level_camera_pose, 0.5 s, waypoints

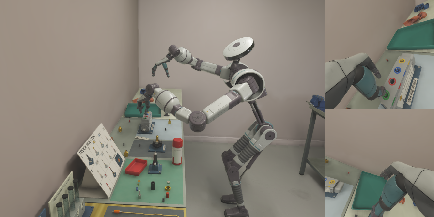R -12 425 2326, 0 100 1, -96 0 29, 119, tips 21 -14 152, 30 130 154, 6 130 155. L -149 672 1984, -1 100 2, 78 2 -63, 16, tips 21 -32 153, 23 -84 155, 9 -54 93. Base. Camera 834, 0 31 95, 100 -2 0
R497606831500600501404500529119t500500500i500500500m500500500 L463668746499600502578502437016t500500500i500500500m500500500 B500500500

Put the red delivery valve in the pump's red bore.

R497607832500600500404500529119 L433681785497600500597502475017
